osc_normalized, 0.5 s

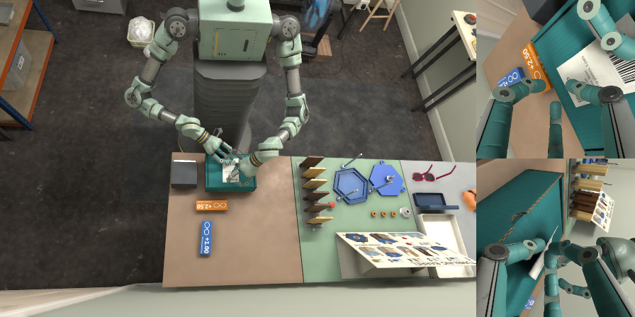R 467 -2 121, 51 75 -42, 51 12 85, 11, tips 0 -24 144, 5 -6 143, -6 -5 143. L 564 0 122, 24 -53 -81, -95 5 -31, 32, tips 0 24 147, 21 -12 147, -20 -12 146. Base. Camera 933 -185 1304, -36 17 -92, 9 99 14

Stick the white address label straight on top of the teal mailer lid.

[0.000, 0.000, 0.000, 0.000, 0.000, 0.000, 0.87, 0.000, 0.000, 0.000, 0.000, 0.000, 0.000, 0.000, 0.000, 0.000, 0.006, -0.002, -0.149, 0.000, 0.000, 0.000, 0.55, 0.000, 0.000, 0.000, 0.000, 0.000, 0.000, 0.000, 0.000, 0.000, 0.000, 0.000, 0.000]
